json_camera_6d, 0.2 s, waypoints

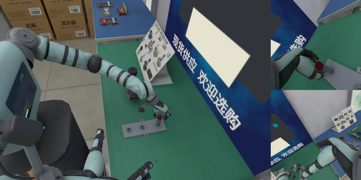R -21 104 274, 26 -29 92, 81 58 -5, 81, tips 13 -10 103, 18 89 104, 3 90 105. L 130 139 842, -2 67 74, -98 -14 10, 39, tips 12 -13 105, 20 -65 106, 5 -65 105. Base. Camera 801, 3 -67 -74
{"right": {"position": [-0.021, 0.104, 0.274], "rotation": [0.520, -0.765, -0.381, 0.815, 0.578, -0.048], "gripper": 0.081, "thumb": [0.013, -0.010, 0.103], "index": [0.018, 0.089, 0.104], "middle": [0.003, 0.090, 0.105]}, "left": {"position": [0.130, 0.139, 0.842], "rotation": [-0.174, 0.731, -0.660, -0.985, -0.141, 0.102], "gripper": 0.039, "thumb": [0.012, -0.013, 0.105], "index": [0.020, -0.065, 0.106], "middle": [0.005, -0.065, 0.105]}, "base": [0.000, 0.000, 0.000]}

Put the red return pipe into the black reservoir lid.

{"right": {"position": [-0.021, 0.104, 0.274], "rotation": [0.520, -0.765, -0.380, 0.815, 0.578, -0.048], "gripper": 0.081, "thumb": [0.013, -0.010, 0.103], "index": [0.018, 0.089, 0.104], "middle": [0.003, 0.090, 0.105]}, "left": {"position": [0.130, 0.139, 0.842], "rotation": [-0.173, 0.731, -0.660, -0.985, -0.141, 0.102], "gripper": 0.037, "thumb": [0.012, -0.016, 0.104], "index": [0.020, -0.061, 0.105], "middle": [0.005, -0.063, 0.105]}, "base": [0.000, 0.000, 0.000]}
